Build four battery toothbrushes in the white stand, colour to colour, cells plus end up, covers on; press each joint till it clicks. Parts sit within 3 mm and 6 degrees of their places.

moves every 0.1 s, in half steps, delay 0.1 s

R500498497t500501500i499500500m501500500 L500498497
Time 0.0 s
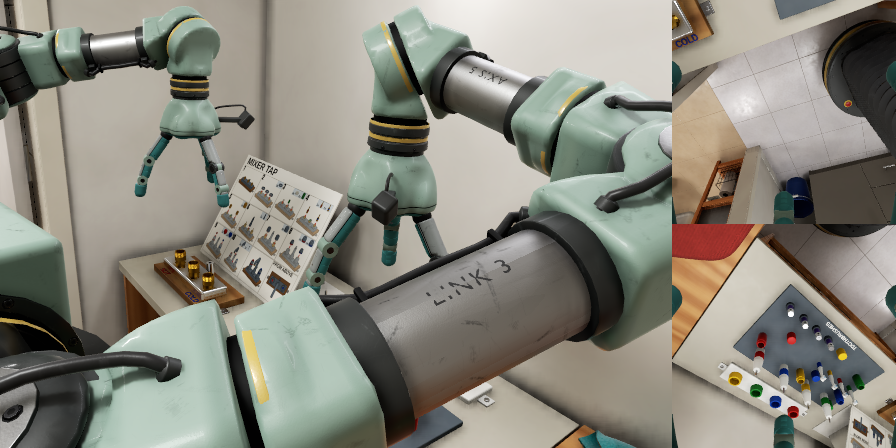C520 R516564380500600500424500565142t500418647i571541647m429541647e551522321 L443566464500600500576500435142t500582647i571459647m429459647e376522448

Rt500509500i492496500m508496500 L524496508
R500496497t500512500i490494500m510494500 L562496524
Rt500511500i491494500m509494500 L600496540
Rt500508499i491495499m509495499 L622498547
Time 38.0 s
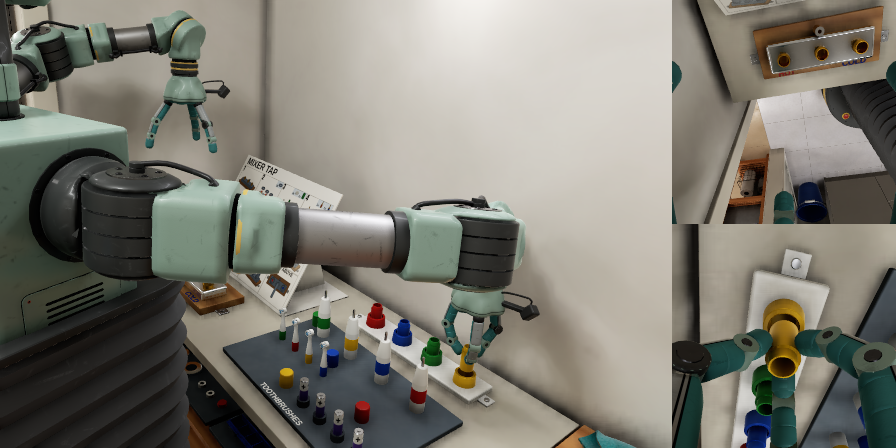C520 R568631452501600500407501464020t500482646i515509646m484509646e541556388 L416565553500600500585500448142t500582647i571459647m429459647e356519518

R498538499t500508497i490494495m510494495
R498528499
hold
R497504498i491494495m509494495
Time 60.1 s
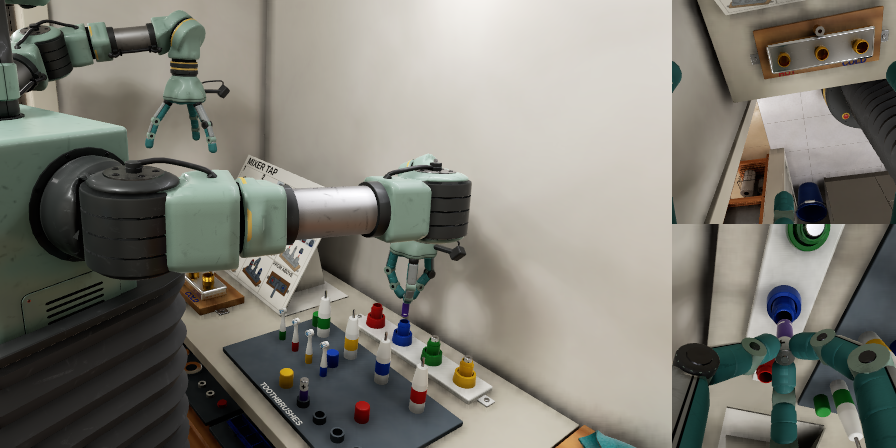C520 R543620484500600500409500458009t500488645i511506645m489506645e534551413 L416565553500600500585500448142t500582647i571459647m429459647e356519518

R500512497502500501500
R498514496
R498518496
R497524498
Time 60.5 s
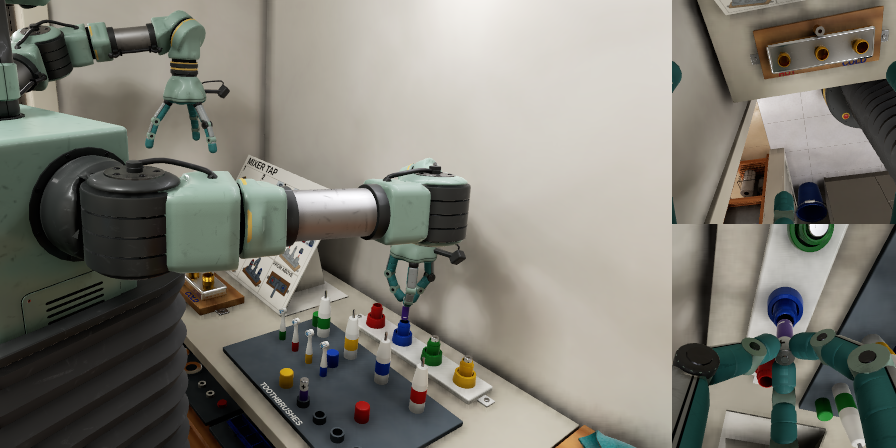C520 R543623484499600501409500458009t500488645i511506645m489506645e534553413 L416565553500600500585500448142t500582647i571459647m429459647e356519518

R498532499
R498536499
R497538498
R497532498
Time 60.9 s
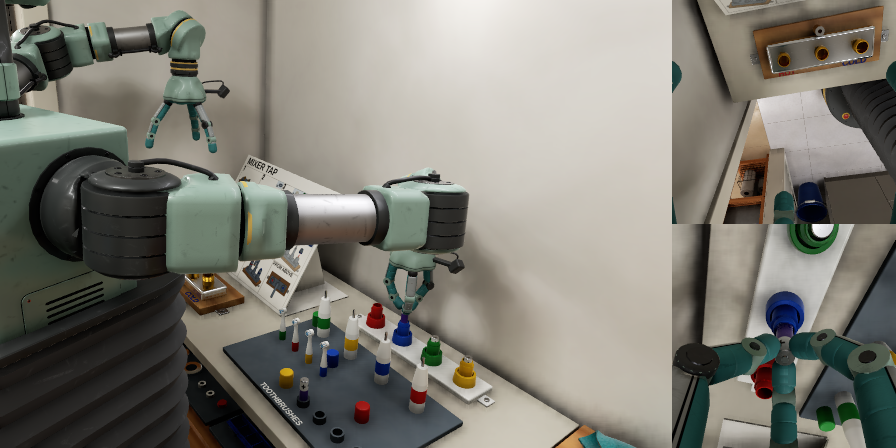C520 R543628484499600501409499458009t500488645i511506645m489506645e533556414 L416565553500600500585500448142t500582647i571459647m429459647e356519518

R497522498
R498512499
R498504499
hold
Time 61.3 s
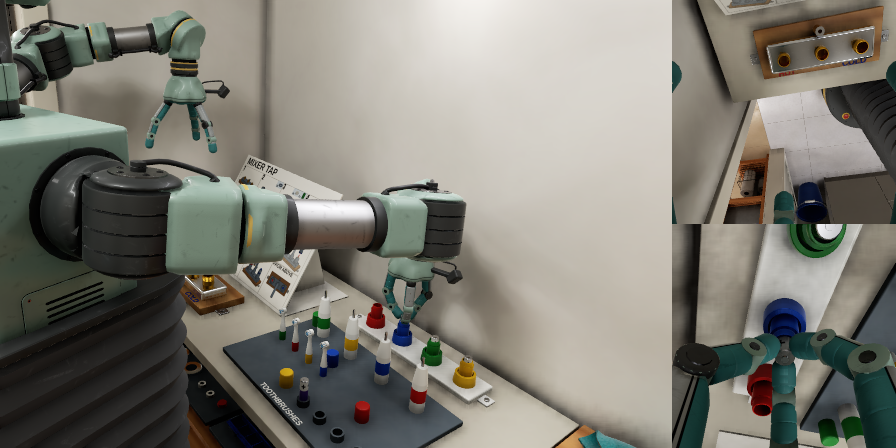C520 R543632484499600501409500458009t500488645i511506645m489506645e533558414 L416565553500600500585500448142t500582647i571459647m429459647e356519518

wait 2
Rt500504498i495497497m506497497
R498496496t500501500i499500500m501500500
Rt500498500i501501500m499501500
R498490496t500497500i502501500m498501500
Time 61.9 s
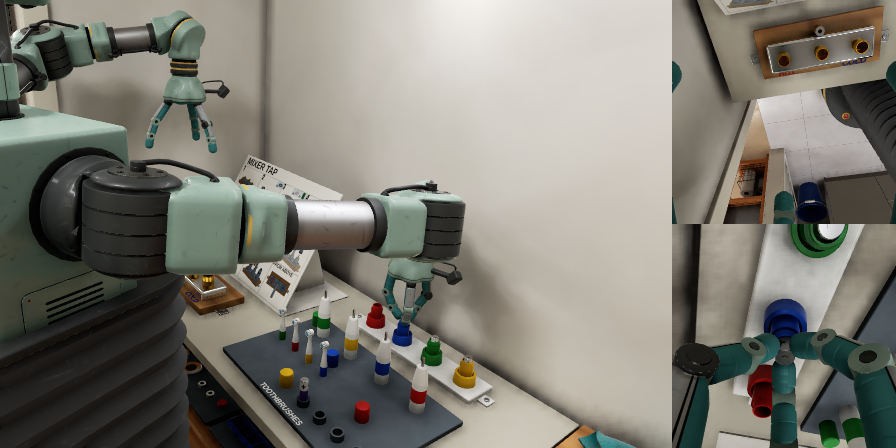C520 R543632484499600501409500458011t500487646i512507645m488507646e533558414 L416565553500600500585500448142t500582647i571459647m429459647e356519518

R495468494t500496500i503502500m497502500
R488442486t500491500i508504500m492504500
R471420466t500491501i507504501m492505501
R450412443t500492501i506504501m493504501
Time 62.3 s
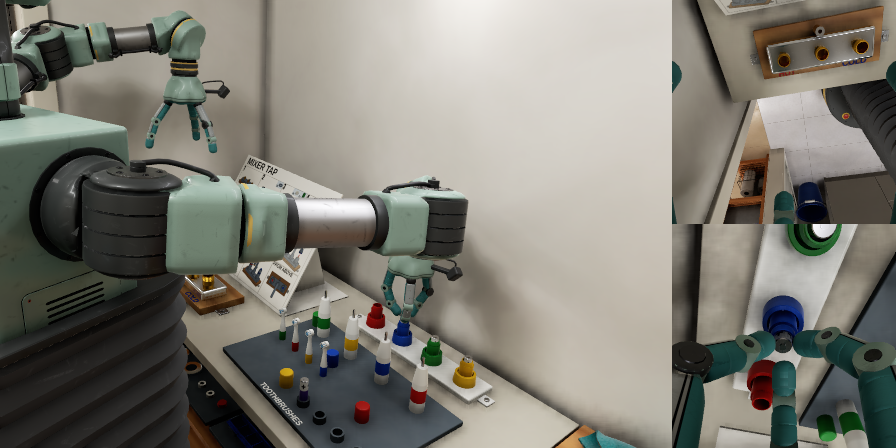C520 R541625482499600501409500458026t500479646i518510645m482510646e535554411 L416565553500600500585500448142t500582647i571459647m429459647e356519518

R430422420
R415442403
R408466393i501501500
R401484388497500500500
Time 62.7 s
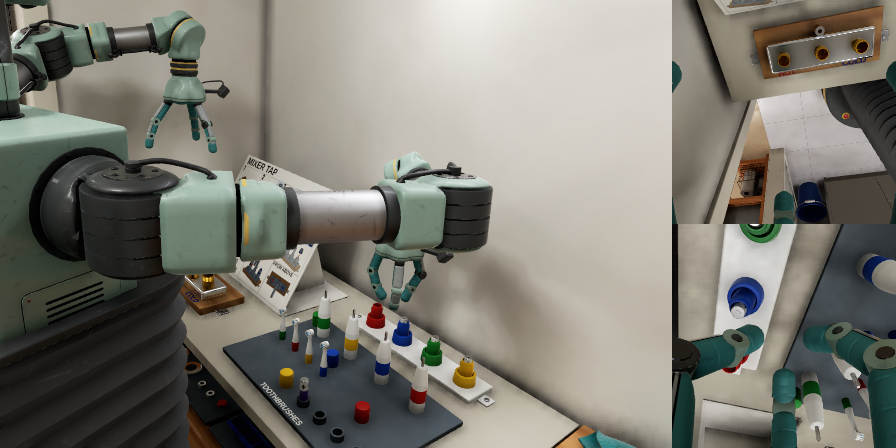C520 R531616471500600501409500458033t500475647i521512646m479512647e539549398 L416565553500600500585500448142t500582647i571459647m429459647e356519518

R401498388
R400510387
R401520388
R401528388e506518452
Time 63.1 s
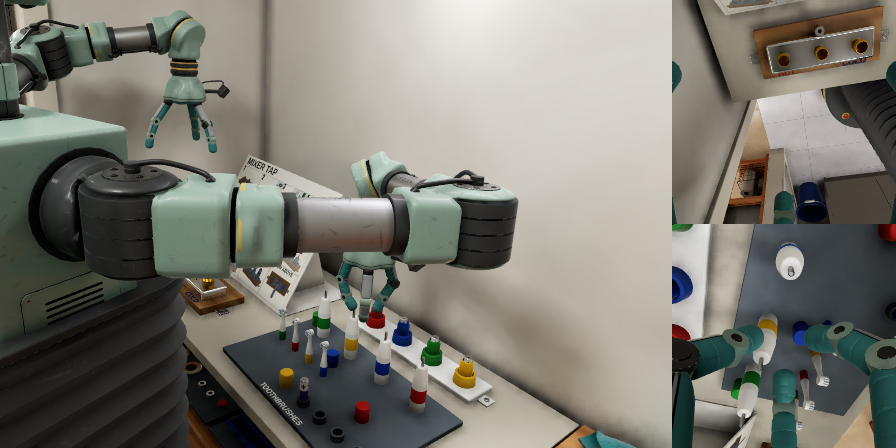C520 R516616454500600500409500458034t500475647i521513646m479512647e541550387 L416565553500600500585500448142t500582647i571459647m429459647e356519518

R405538391
R408546396
R422550414
R439550434
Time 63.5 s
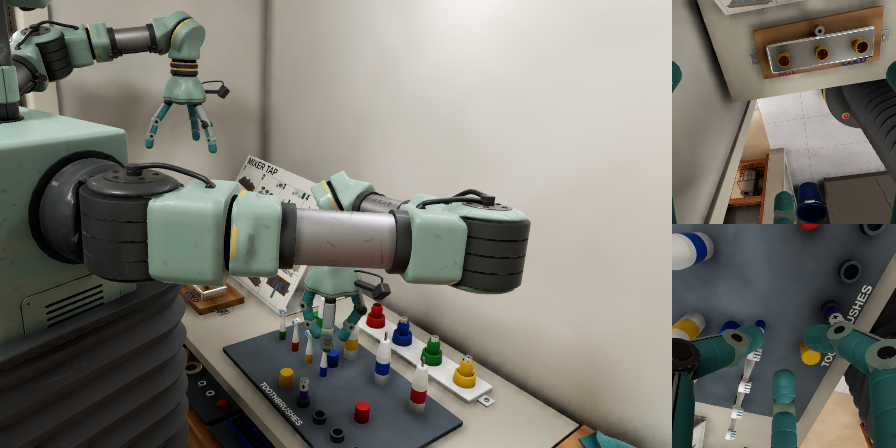C520 R501622438500600500409500458034t500475647i521513646m479512647e542555381 L416565553500600500585500448142t500582647i571459647m429459647e356519518

R463536460
R481520478
hold
hold
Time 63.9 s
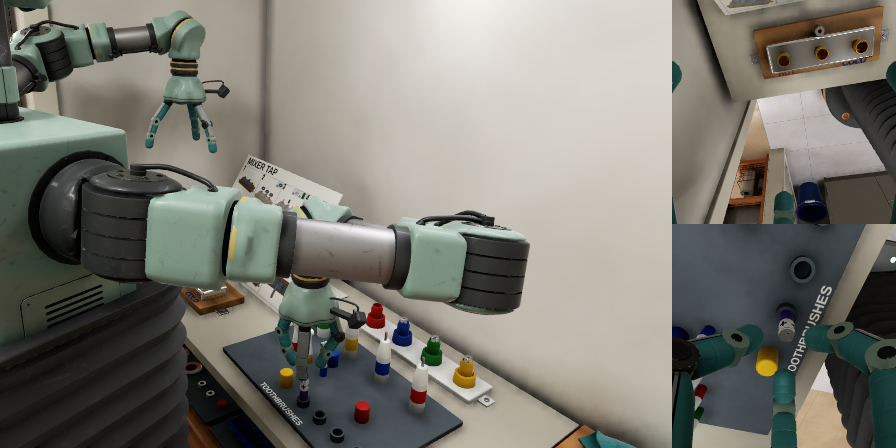C520 R495628431500600500409500458034t500475647i521513646m479512647e542558380 L416565553500600500585500448142t500582647i571459647m429459647e356519518

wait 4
R500498500
hold
hold
hold
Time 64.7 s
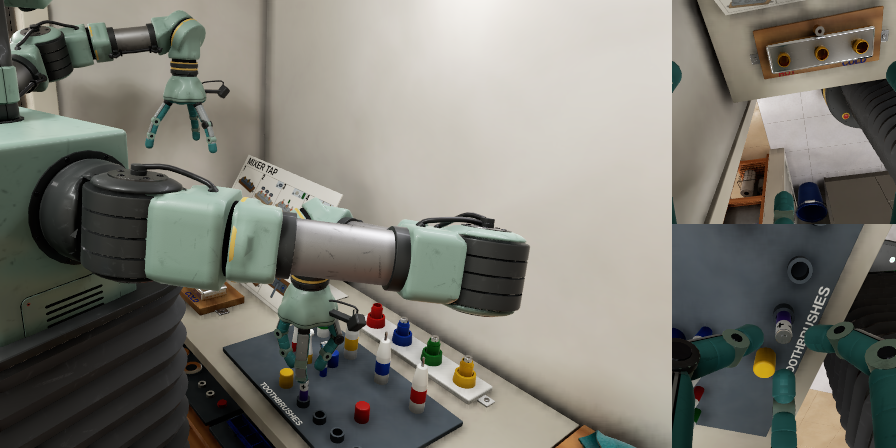C520 R495628431500600500409500458034t500475647i521513646m479512647e542558379 L416565553500600500585500448142t500582647i571459647m429459647e356519518

R498520499t500504500i497498500m504498500
R498540499t500512500i491494500m510494500
R497542498
R500530497t500502499i498499499m503498499
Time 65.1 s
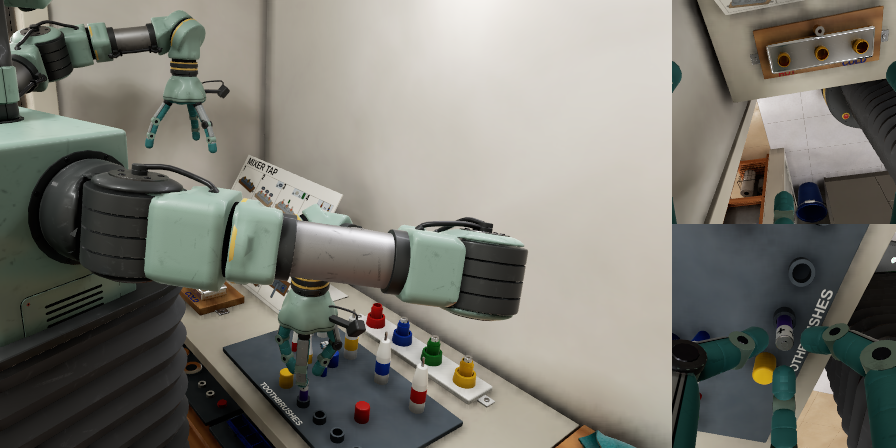C520 R495633431500600500409499458018t500484647i516509646m485508647e541561380 L416565553500600500585500448142t500582647i571459647m429459647e356519518

R498514499t500505497i493496497m508496496
Rt500501500i499500500m501499500
Rt500506499i494497499m506497498
Rt500508498i491495496m509495496
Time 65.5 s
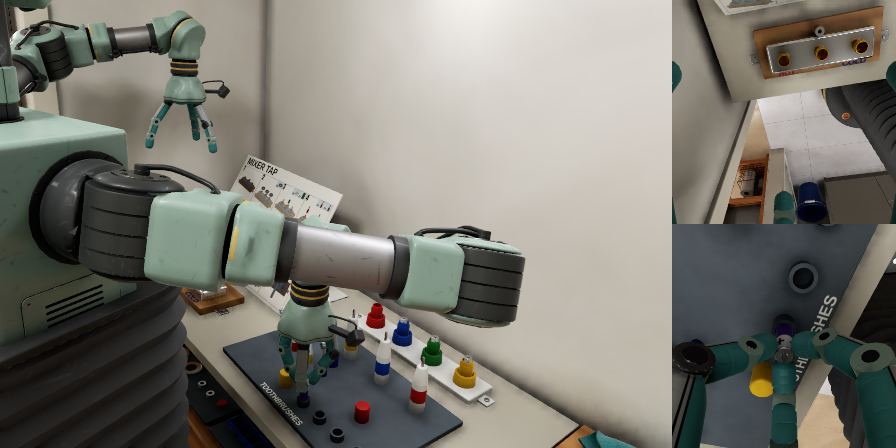C520 R495635431500600500409500458012t500486646i513508646m489507646e541562380 L416565553500600500585500448142t500582647i571459647m429459647e356519518

Rt500510495i488492493m513493492
R498494499m512493493
R500470500
R502440504
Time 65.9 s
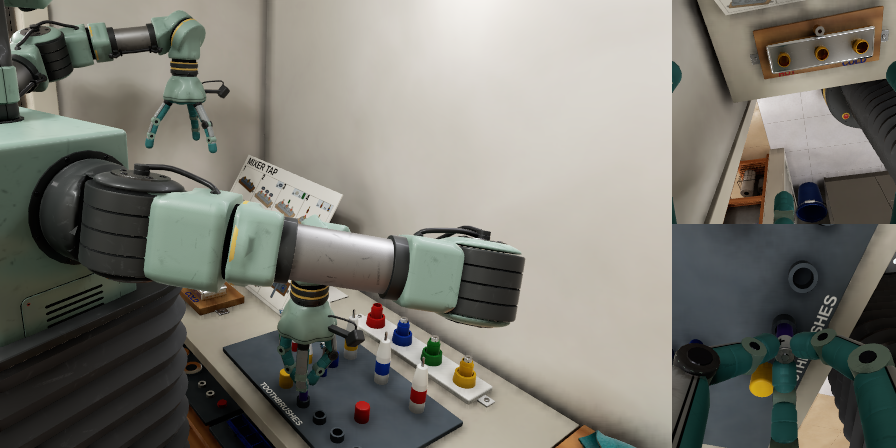C520 R495633431500600500409500458009t500488645i512507645m490506645e541561380 L416565553500600500585500448142t500582647i571459647m429459647e356519518

R512408521i489494494
R520388543
R533388570e500432540
R543398592
